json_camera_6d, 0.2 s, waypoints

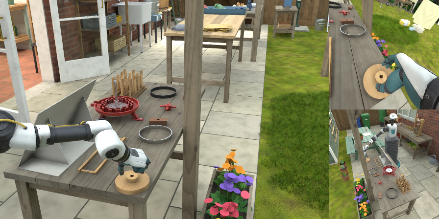R -120 219 1211, -17 72 68, 88 -20 43, 60, tips 15 9 124, 24 84 125, 6 84 125, -10 40 66, -21 39 59. Base. Camera 1509, -1 -92 -40
{"arm": {"position": [-0.120, 0.219, 1.211], "rotation": [-0.440, -0.669, 0.599, 0.882, -0.195, 0.430], "gripper": 0.060, "thumb": [0.015, 0.009, 0.124], "index": [0.024, 0.084, 0.125], "middle": [0.006, 0.084, 0.125], "ring": [-0.010, 0.040, 0.066], "little": [-0.021, 0.039, 0.059]}, "base": [0.000, 0.000, 0.000]}

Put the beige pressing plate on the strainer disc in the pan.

{"arm": {"position": [-0.119, 0.245, 1.223], "rotation": [-0.446, -0.665, 0.599, 0.880, -0.202, 0.431], "gripper": 0.060, "thumb": [0.015, 0.009, 0.124], "index": [0.024, 0.085, 0.125], "middle": [0.007, 0.084, 0.125], "ring": [-0.010, 0.040, 0.066], "little": [-0.021, 0.040, 0.058]}, "base": [0.000, 0.000, 0.000]}
